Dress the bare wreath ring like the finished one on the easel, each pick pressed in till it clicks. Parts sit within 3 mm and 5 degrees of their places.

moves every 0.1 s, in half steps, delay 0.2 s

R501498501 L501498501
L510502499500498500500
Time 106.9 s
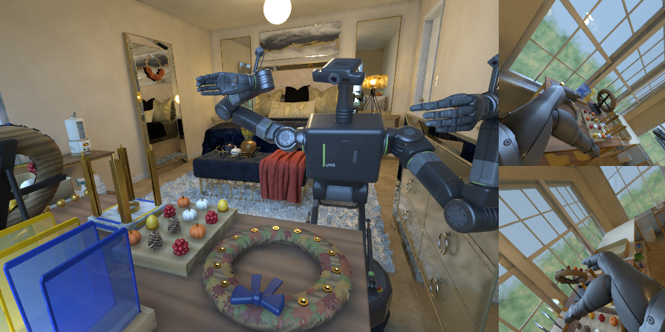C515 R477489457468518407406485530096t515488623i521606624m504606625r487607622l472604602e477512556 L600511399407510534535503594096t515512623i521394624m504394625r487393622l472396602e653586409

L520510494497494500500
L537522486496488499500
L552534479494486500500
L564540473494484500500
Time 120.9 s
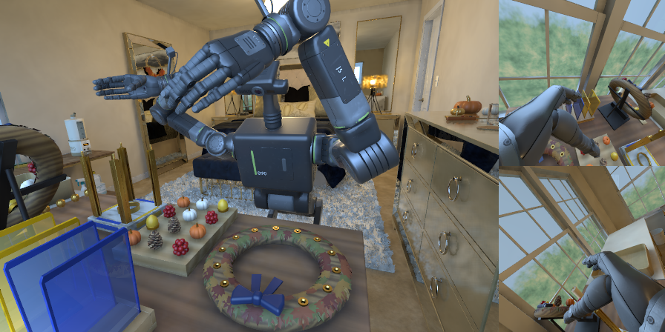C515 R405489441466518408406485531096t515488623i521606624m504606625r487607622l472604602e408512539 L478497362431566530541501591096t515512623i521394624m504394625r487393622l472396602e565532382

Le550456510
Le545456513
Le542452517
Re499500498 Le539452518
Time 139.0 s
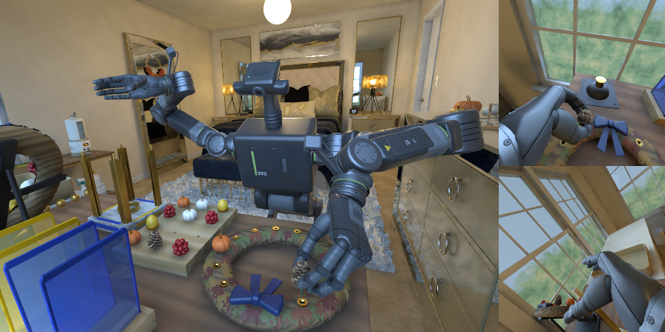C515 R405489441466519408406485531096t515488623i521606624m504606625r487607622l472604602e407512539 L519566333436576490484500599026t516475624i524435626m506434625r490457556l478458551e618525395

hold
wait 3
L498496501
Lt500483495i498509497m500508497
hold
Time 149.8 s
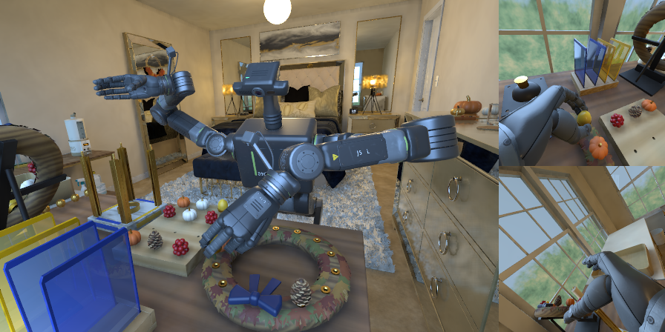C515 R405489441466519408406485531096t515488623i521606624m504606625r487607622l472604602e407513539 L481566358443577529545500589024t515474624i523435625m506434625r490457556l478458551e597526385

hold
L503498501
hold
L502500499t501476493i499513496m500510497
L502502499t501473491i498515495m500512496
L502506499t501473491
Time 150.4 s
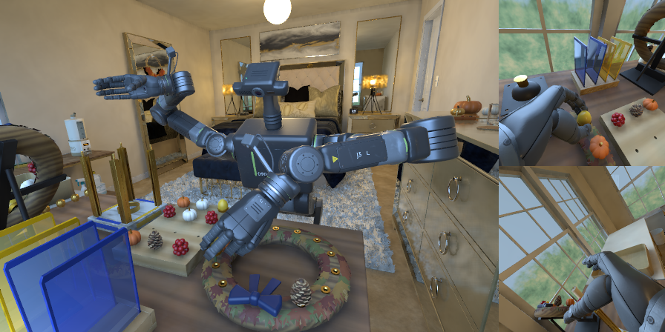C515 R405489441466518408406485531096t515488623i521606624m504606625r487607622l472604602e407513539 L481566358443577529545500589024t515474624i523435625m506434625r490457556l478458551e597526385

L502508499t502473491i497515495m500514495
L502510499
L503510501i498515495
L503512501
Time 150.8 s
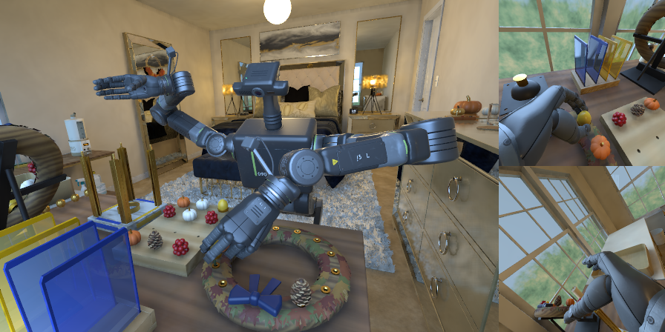C515 R405489441466519408406485531096t515488623i521606624m504606625r487607622l472604602e407513539 L481568357443577529545500589023t513473624i523436625m506434625r490457556l478458551e597527385

L503512501
L501514502
L501510502t504472490
L502510504
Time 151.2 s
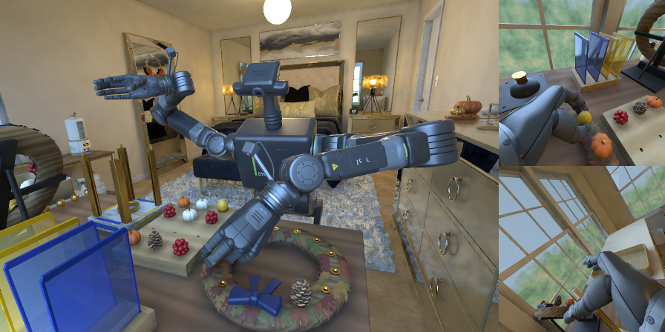C515 R405489441466519408406485531096t515488623i521606624m504606625r487607622l472604602e407513539 L481570357443577529545500589023t514474624i524437625m507435625r490457556l478458551e597528385

L502510504
L501512502
L501512502
L503516501
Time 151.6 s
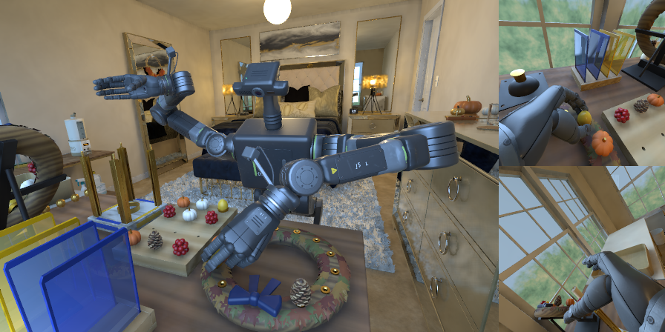C515 R405489441466519408406485531096t515488623i521606624m504606625r487607622l472604602e407513539 L481573357442577529545500589023t514473624i524436625m507435625r490457556l478458551e597529385

L503520501
L503524501
L500498500500500500500
L501498502
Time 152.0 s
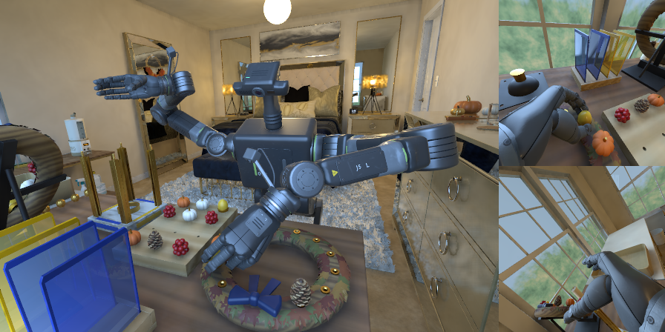C515 R405489441466518408406485531096t515488623i521606624m504606625r487607622l472604602e407513539 L481573357442576528545501589023t515474624i524436625m507435625r490457556l478458551e597530384

hold
hold
hold
hold
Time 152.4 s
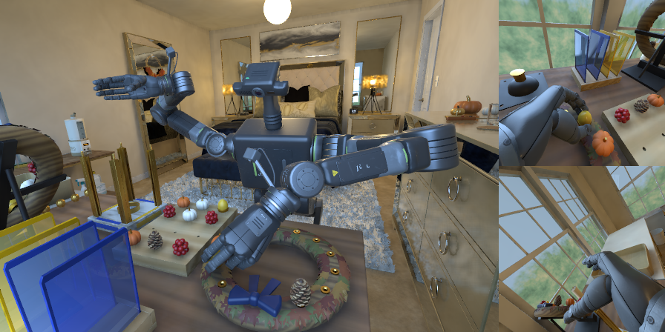C515 R405489441466519408406485531096t515488623i521606624m504606625r487607622l472604602e407513539 L481573357442576529545501589023t515474624i524436625m507435625r490457556l478458551e597530384

L501498502501500497500t503475492i498512496m499511496
Lt501489498i499505499m499505499
L501496502t500501500i500499500m500499500
L501494502t500501500
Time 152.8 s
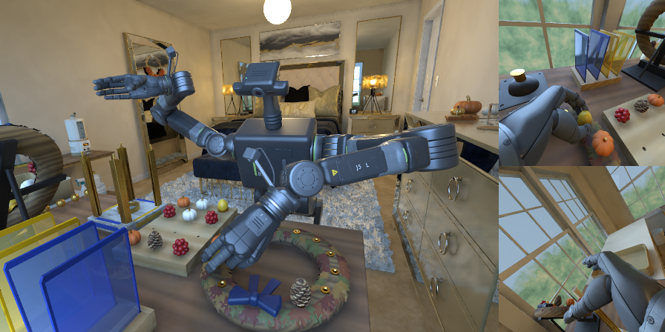C515 R405489441466519408406485531096t515488623i521606624m504606625r487607622l472604602e408513539 L481573357442576529545500589023t515474624i524436625m507435625r490457556l478458551e597530384

L501482502t500501500i500498500m501498500
L500466504t500502500i500498500m500498500
L499442516t501504500i500495500m500496500
L497434533t501508500i500490500m500491500r500501502l500501501e501462511
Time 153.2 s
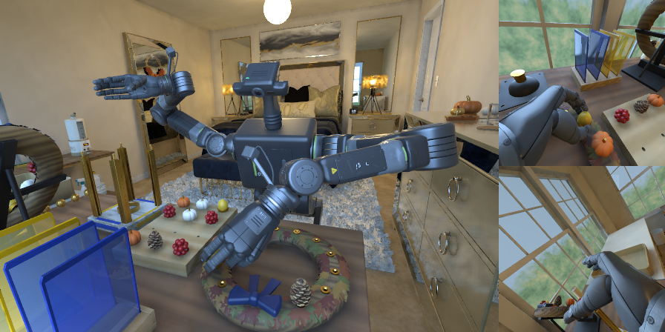C515 R405489441466519408406485531096t515488623i521606624m504606625r487607622l472604602e407513539 L481571357443577529545500589028t514476625i524434625m507433625r490457556l478458551e597529384

L491442565499500498500t501511500i499486500m500487500r500502506l501502505
L486462595498500496500t500509500r500502505l500502504
L482482613497500495500t500505500m499494500r500503505l501501506
L480492618497498495500r500502503
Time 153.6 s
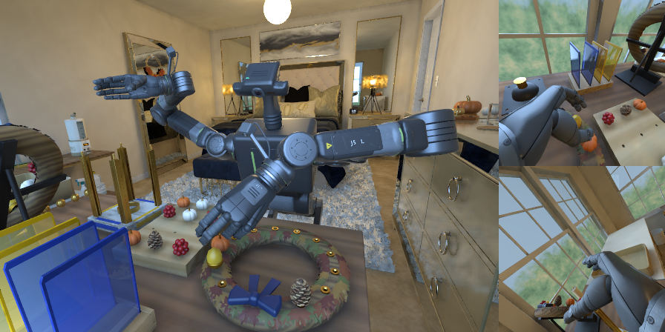C515 R405489441466518408406485531096t515488623i521606624m504606625r487607622l472604602e407513539 L480561365443577528545500589048t515485625i524423626m507422625r490459559l478460553e597523386

L479498621496498493500r500501503l501500504e463458508
L480500618496500493500l500500502e456460507
L482506606497500495500r500500502e452464507
L487516588500500496500r500499502l500500501
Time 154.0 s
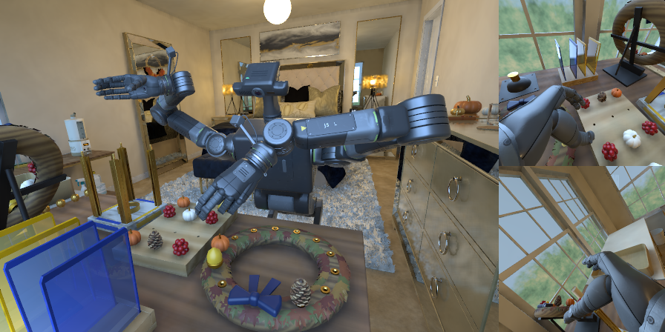C515 R405489441466518408406485531096t515488623i521606624m504606625r487607622l472604602e408513539 L476559388446580526544500590054t515488625i523419625m506419625r490461564l479461558e593516388

L492524558
L497526533499500498500
L500518513
hold
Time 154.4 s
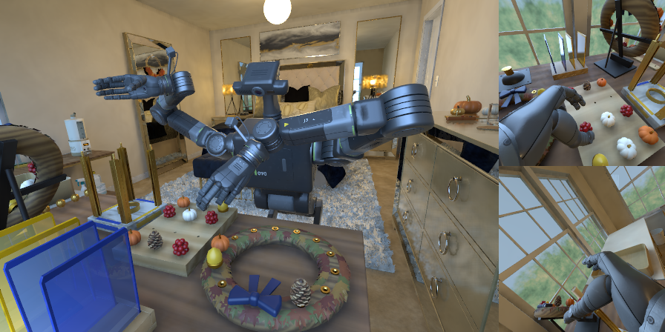C515 R405489441466519408406485531096t515488623i521606624m504606625r487607622l472604602e407512539 L473563403448582525544500590054t515488625i523419625m506419625r490460566l479461560e584511389

hold
hold
hold
L503518501t500495500i500505500m500505500
L503536501
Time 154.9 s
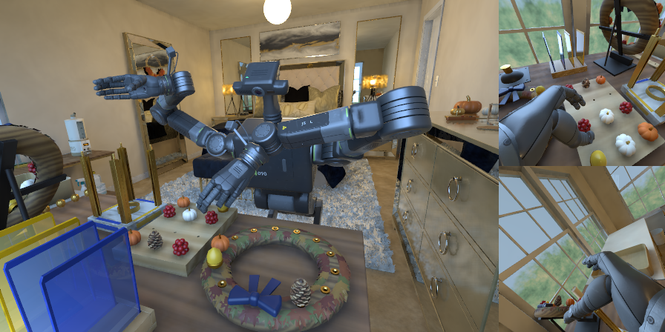C515 R405489441466518408406485531096t515488623i521606624m504606625r487607622l472604602e408512539 L473565404448582525544500590054t515488625i523419625m506419625r490460566l479461560e583512388

L503544501t500495500i500505500m500505500e490522489
L503538501t500496500i500505500m500505500
L501528502t500496500i500505500m500505500
L502518504t500496500i500505500m500505500
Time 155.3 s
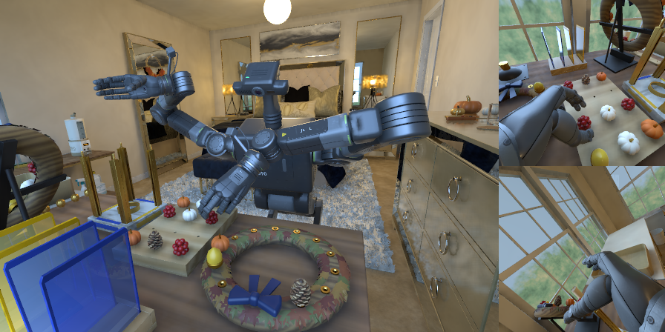C515 R405489441466519408406485531096t515488623i521606624m504606625r487607622l472604602e407512539 L473570404448582525544500590045t515484625i523424626m506423625r490460566l479461560e582515386

L503508501t500496500i500505500m500505500
Lt500496500i500505500m500505500
Lt500495500i500506500m500505500
Lt500495500i500506500m500505500
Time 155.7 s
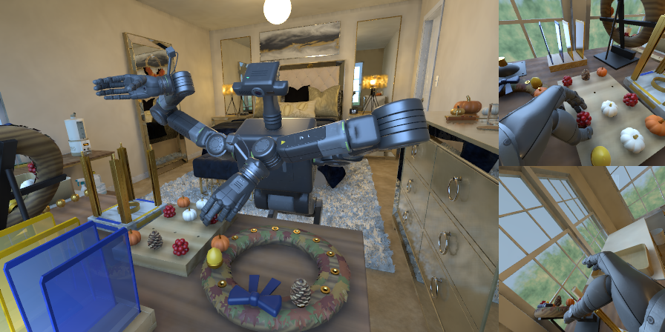C515 R405489441466518408406485531096t515488623i521606624m504606625r487607622l472604602e408512539 L473575404448582525544500590035t515479625i523429626m506429625r490460566l479461560e580518385

Lt500499500i500501500m500501500
Lt500492498i500503499m500503498r500500499l500500499
Lt501485496i499506498m500506497r500500497l500500497
Lt501481495i499509497m500508497l501500497
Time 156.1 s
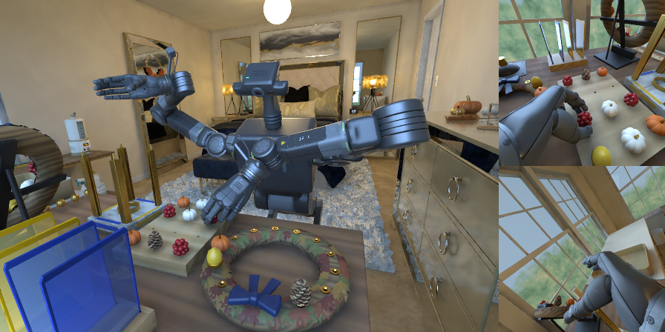C515 R405489441466518408406485531096t515488623i521606624m504606625r487607622l472604602e408512539 L473575404448582525544500590030t515478625i524433626m506433626r490460566l479461560e581518385

Lr500500497
L503490501i499510497m500509497r500500497l501499498
L503476501l501500498
L502454499r500500497l500500498
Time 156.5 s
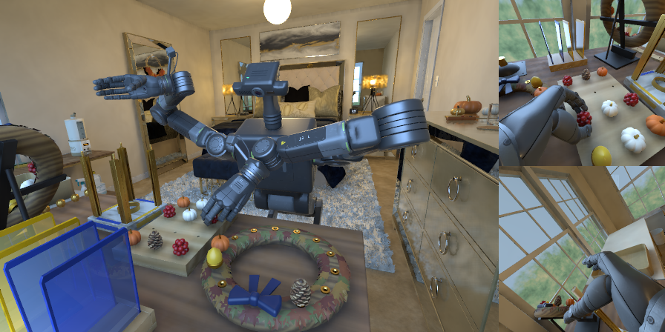C515 R405489441466519408406485531096t515488623i521606624m504606625r487607622l472604602e408512539 L473575404448582525544500590027t515476624i524434625m506433625r490460563l479461557e581518385

L504434498i498509498r500500497l500500498e513458520
L507422478500502500500
L512422449500504500500t502482495r500499497l500499498
L520444416502510499500
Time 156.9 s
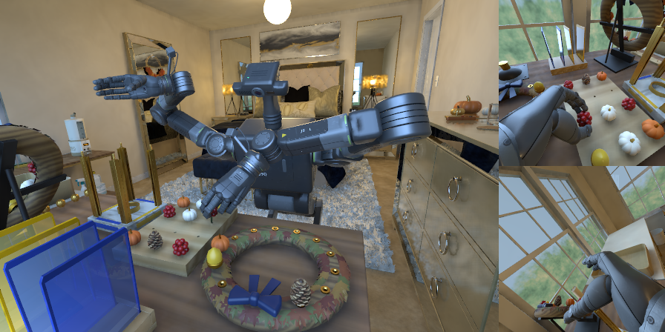C515 R405489441466518408406485531096t515488623i521606624m504606625r487607622l472604602e408512539 L473568403448582525544500590027t515476624i524434625m506433625r490460560l479460554e582514387

L523466396500520500500
L525486386501528502500r499499499l500499498
L524496384499534503500
L524498384498536501500
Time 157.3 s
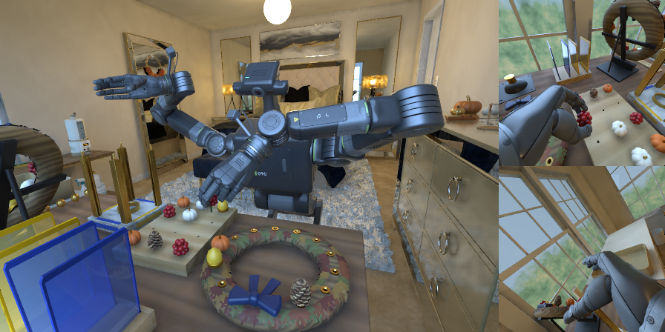C515 R405489441466519408406485531096t515488623i521606624m504606625r487607622l472604602e408512539 L476557390450582529549500587027t516476624i524434626m506433625r491459557l479459552e591513389

L524500384497538499500r500498499
L524502384500538500500
L524508384500536500500
L521520401498530501500e448548482
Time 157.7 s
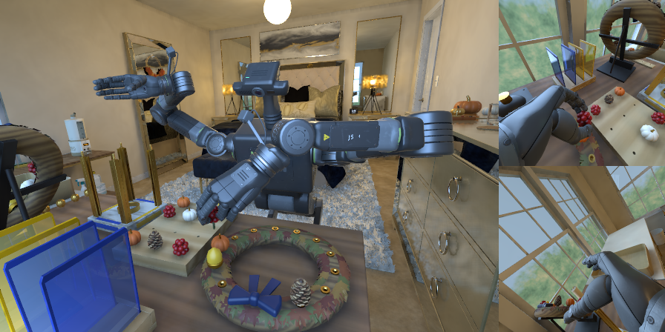C515 R405489441466519408406485531096t515488623i521606624m504606625r487607622l472604602e407513539 L480556368458582539567500574027t516476624i524434626m506433625r490458556l478458551e594525385

L516536422498524501500e451538487
L511544452498516501500
L507544474
L504528491
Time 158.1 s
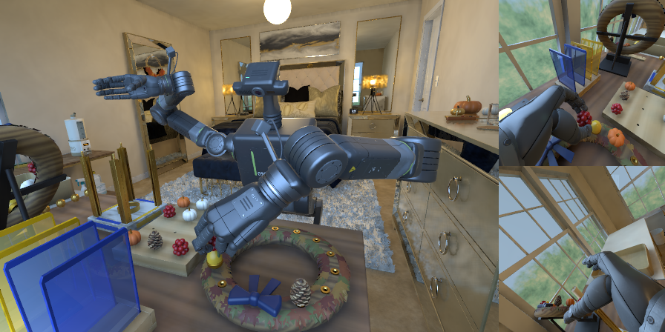C515 R405489441466519408406485531096t515488623i521606624m504606625r487607622l472604602e407512539 L484560349467582547581500558027t516475624i524434626m506433625r490457556l478458551e586536381

L504512498
hold
hold
hold
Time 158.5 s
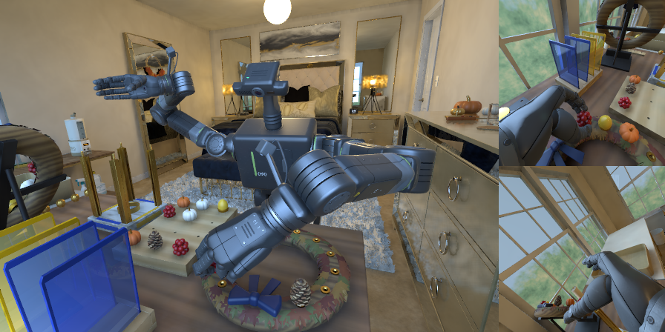C515 R405489441466518408406485531096t515488623i521606624m504606625r487607622l472604602e407513539 L485567345468582548583500555027t516475624i524434626m506433625r490457556l478458551e583540380

hold
L504502498
L504504495t501481495i499510497m499509497
L504508495
L502510499
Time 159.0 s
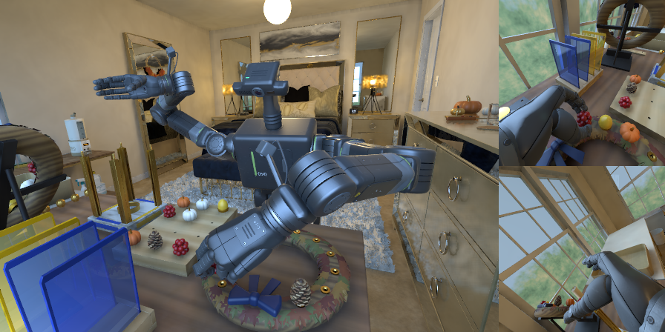C515 R405489441466518408406485531096t515488623i521606624m504606625r487607622l472604602e407513539 L485567345468582548583500556027t516475624i524434626m506433625r490457556l478458551e584540380

L501512502
L504510503
L504510503
L503510501
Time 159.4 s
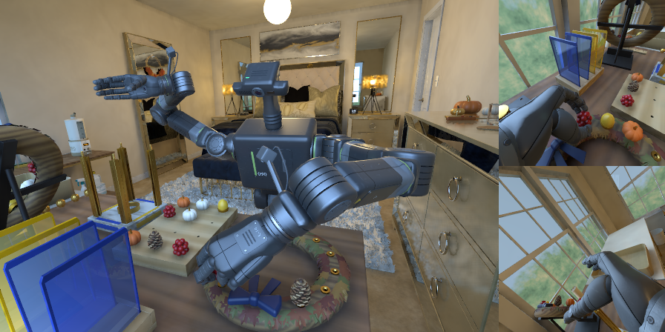C515 R405489441466519408406485531096t515488623i521606624m504606625r487607622l472604602e407513539 L485569344468582548583500556027t516476624i524434625m506433625r490457556l478458551e583541380

L501512502
L501510502
L501510502
L503510501
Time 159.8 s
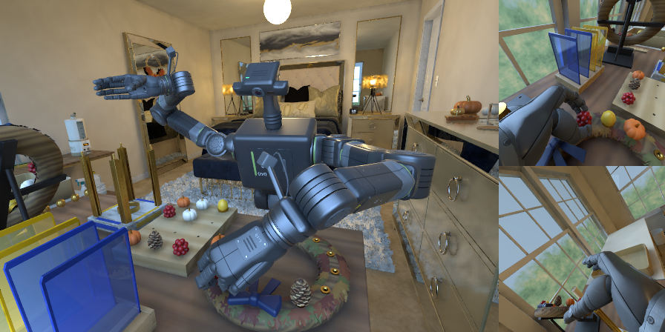C515 R405489441466519408406485531096t515488623i521606624m504606625r487607622l472604602e407513539 L485572344468582548583500556027t516476624i524434625m506433625r490457556l478458551e584543380

L503512501
L503512501
L503516501
L503518501
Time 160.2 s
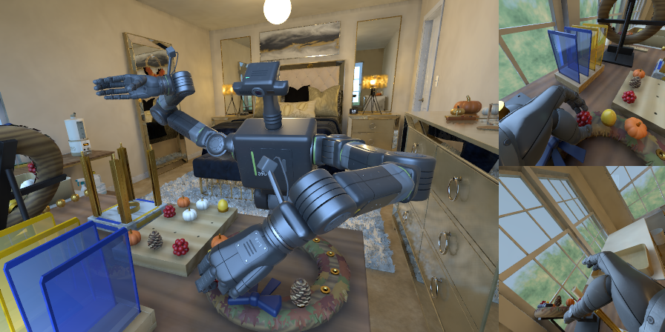C515 R405489441466518408406485531096t515488623i521606624m504606625r487607622l472604602e407513539 L485573344468582548583500556027t516476624i524434625m506434625r490457556l478458551e584544380

L503524501
L503528501
L502498499
hold
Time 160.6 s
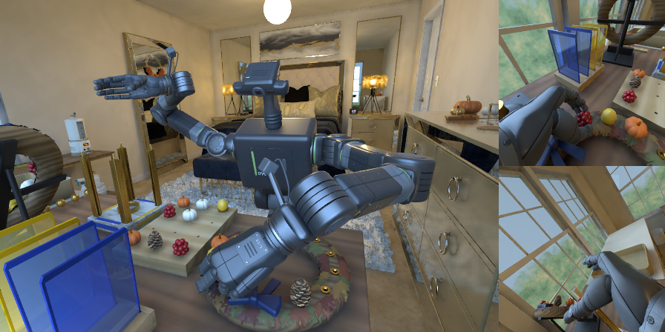C515 R405489441466518408406485531096t515488623i521606624m504606625r487607622l472604602e407512539 L485574344467582548583501556027t517476624i525434625m506434624r490457556l478458551e584544380

hold
hold
hold
hold
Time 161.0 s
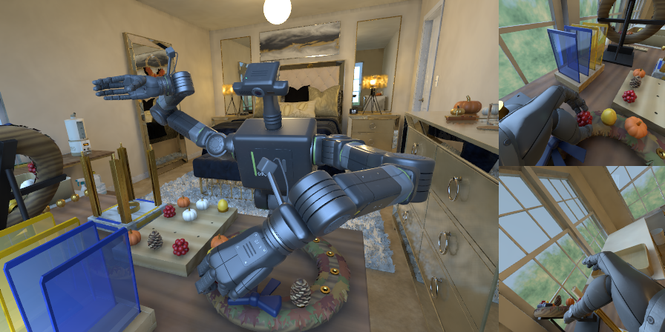C515 R405489441466519408406485531096t515488623i521606624m504606625r487607622l472604602e407513539 L485574344468582548583500555027t517476624i525434625m506434625r490457556l478458551e584544380

L503498501t500490498i499505499m500504499
L503496501t501500500i501500500m500501500
L503482501t500501500i500499500m500499500
L502464504t500501500i500498500m500498500
L497438515t500502500i499498500m500498500
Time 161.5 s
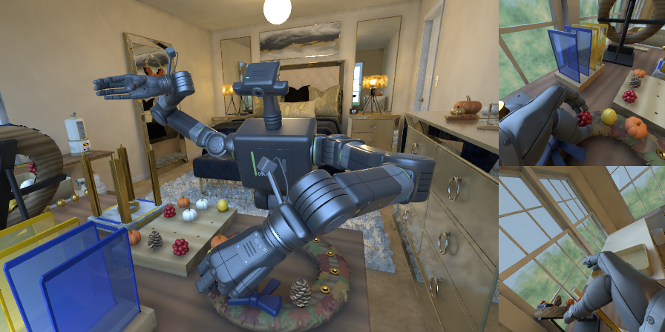C515 R405489441466519408406485531096t515488623i521606624m504606625r487607622l472604602e407513539 L485574344468582548583500556029t517477625i525433626m505433625r490457556l478458551e584544380

L491428531t500503500i500497500m500497500
L477438561500498500500t499508500i500490500m500491500r500502504l500501503e510460506
L464460588501494502500t499512500i500486500m500486500e517462507
L457480610501488502500t499510500i499487500m501487500r500502507l501502506
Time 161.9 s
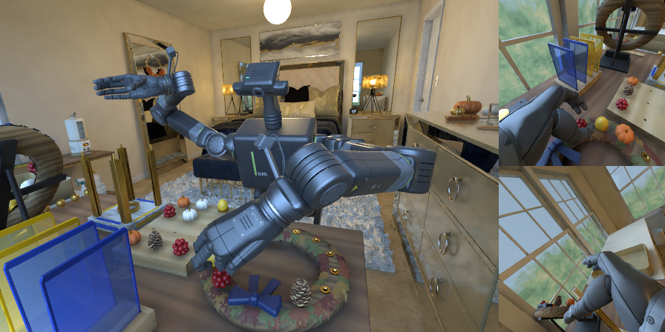C515 R405489441466518408406485531096t515488623i521606624m504606625r487607622l472604602e407513539 L484563348468582548583500556034t517479625i525431626m505430625r490457556l478458551e584540380

L456492615502482504500t499506500l500501503
L457496614505476504500
L456498615505474504500r500500502l500500502e498438514
L456498615505472504500r500500502
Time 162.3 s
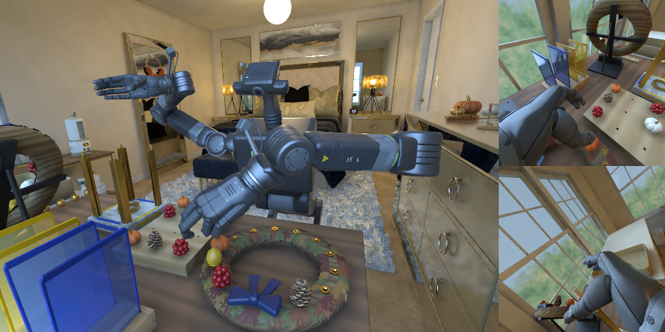C515 R405489441466518408406485531096t515488623i521606624m504606625r487607622l472604602e407512539 L475559368463581545578501563059t516490625i524417626m506416625r490459563l478460556e588532382

L455498618505472504500r500500502
L456498615505472506500r500500502l500500502
L457500612505472504500
L462508601505474504500
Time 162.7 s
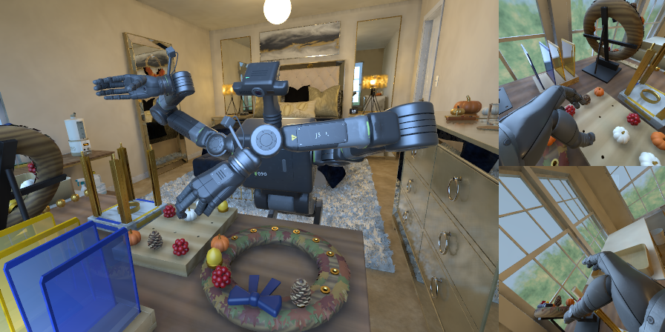C515 R405489441466518408406485531096t515488623i521606624m504606625r487607622l472604602e407513539 L466559389453579539565501576060t515491625i524416626m506416625r490459565l478460558e585519385

L467516584505478504500l501500501
L479524556504486503500
L490526532
L497516513
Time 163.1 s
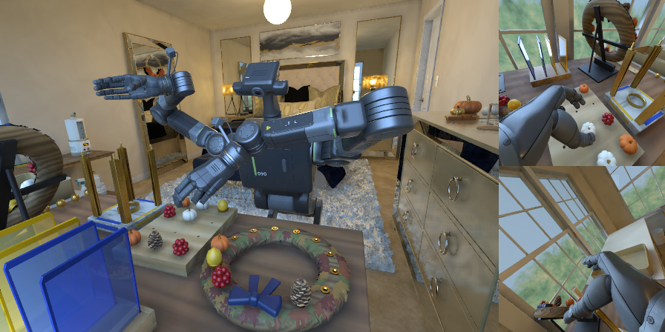C515 R405489441466519408406485531096t515488623i521606624m504606625r487607622l472604602e408512539 L458563408445577533552500585060t515491625i524416626m506416625r490459566l479461560e571512388

hold
hold
hold
L501518502t500495500i500505500m500505500e492508497
L499538503e486520491
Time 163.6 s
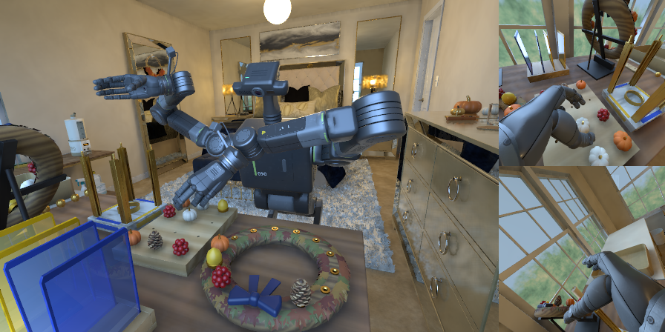C515 R405489441466518408406485531096t515488623i521606624m504606625r487607622l472604602e408512539 L458565410445577533552500586060t515491625i524416626m506416625r490459566l479461560e569514387

L499546503m500505500e486530489
L500538500t500496500i500505500m500505500e488528490
L502526499t500496500i500505500m500505500
L503520501t500496500i500505500m500505500
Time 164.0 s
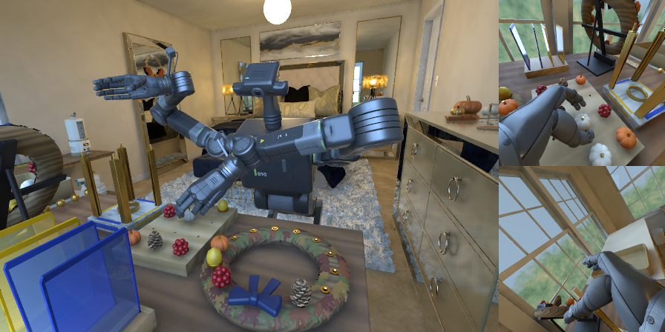C515 R405489441466519408406485531096t515488623i521606624m504606625r487607622l472604602e408512539 L457572410445577533552500586050t515486625i524421626m506421625r490459566l479461560e568517386

L503508501t500496500i500506500m500505500
L503502501t500496500i500506500m500505500
Lt500495500i500506500m500505500
Lt500495500i500506500m500501500
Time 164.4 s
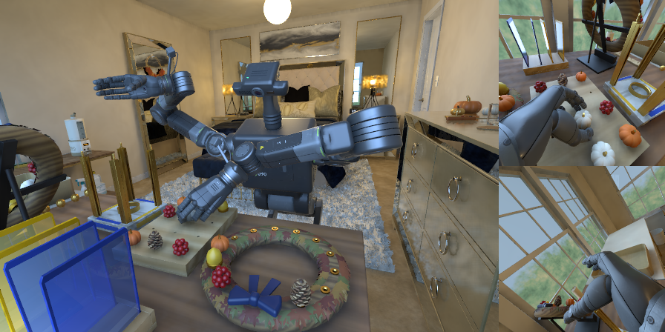C515 R405489441466519408406485531096t515488623i521606624m504606625r487607622l472604602e408512539 L457575410445577533552500586039t515481625i524428626m506427625r490459566l479461560e567520385

Lt500495500i500506500m500499500
Lt500498499i500502499m500502499
Lt500494499i499503499m500505499r500500498l500500499
Lt500490497i499505498m500506498r500500497l500500497
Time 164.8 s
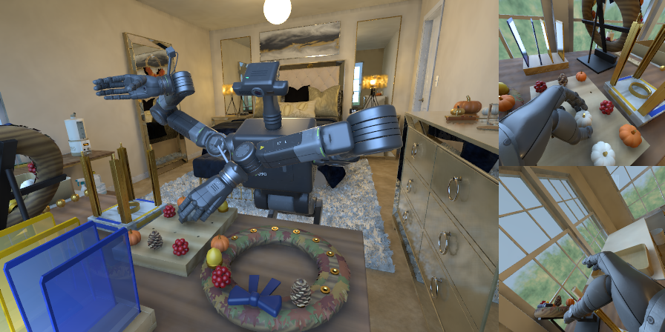C515 R405489441466518408406485531096t515488623i521606624m504606625r487607622l472604602e408512539 L457575410445577533552500586033t515478625i524432626m506428626r490459566l479461560e567520385

Lt500492498i499504499m500504499
L503494501t501491498i499505499m500504499r500500497
L503488501m500504499r500500497l501499498
L503478501m500505499l501499498
